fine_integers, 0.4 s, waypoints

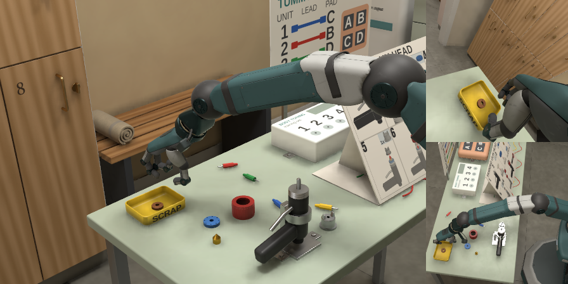R 748 289 66, 1 0 -100, 93 37 1, 24, tips 17 20 107, 17 74 107, 6 44 74. Camera -244 815 704, 75 -49 -44, -57 -82 -5
74765,28871,6595,17639,25951,88,2414,1663,1952,10677,1701,7359,10743,614,4373,7415

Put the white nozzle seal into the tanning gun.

67540,15821,7202,19521,24569,-52,2379,1656,1945,10682,1704,7377,10786,616,4374,7426
